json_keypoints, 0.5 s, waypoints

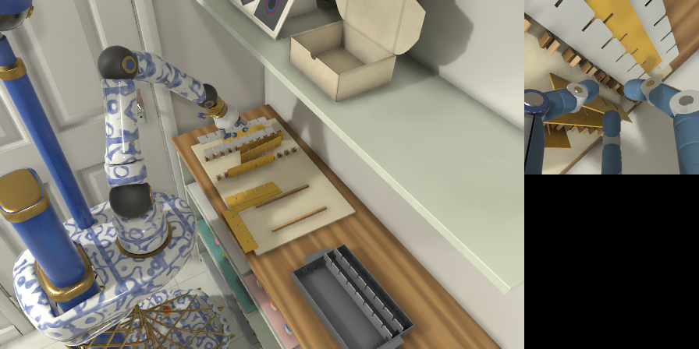R 536 211 100, 50 10 -86, 85 12 51, 28, tips 0 -22 146, 19 11 147, -19 11 147. Base. Camera -113 -831 1126, 41 56 -72, 80 -60 -1
{"arm": {"points": [476.1, 198.5, 202.7, 516.0, 208.1, 87.4, 556.5, 214.0, 111.7], "thumb": [0.0, -21.8, 146.4], "index": [18.8, 10.7, 146.5], "middle": [-18.9, 11.0, 146.6]}, "base": [0.0, 0.0, 0.000]}

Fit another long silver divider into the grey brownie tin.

{"arm": {"points": [476.6, 232.2, 176.9, 520.3, 240.8, 63.0, 559.6, 247.2, 88.3], "thumb": [0.0, -21.9, 146.4], "index": [18.1, 10.3, 146.6], "middle": [-18.9, 10.9, 146.6]}, "base": [-0.1, -0.1, 0.000]}
